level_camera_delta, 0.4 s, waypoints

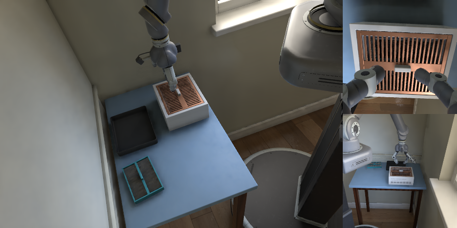R -113 633 757, 0 100 0, -29 0 96, 44, tips 0 -35 176, 30 125 157, 0 32 178, -30 125 157. Base. Camera 806, -12 73 67, 99 17 0

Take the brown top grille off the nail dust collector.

R521563513500499500500t500500500i500500500m500500500r500500500 B500500500
